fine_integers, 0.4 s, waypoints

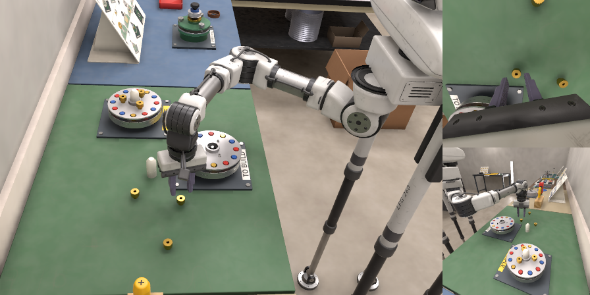R 722 123 918, -1 0 -100, 97 26 -1, 34. Base. Camera 743 895 1729, -11 -75 -65, -99 7 8
72182,12326,91809,-19079,-24918,76,3363,0,0,0

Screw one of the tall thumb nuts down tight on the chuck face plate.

72209,12242,88533,-19080,-24915,83,3363,-22,-14,-1
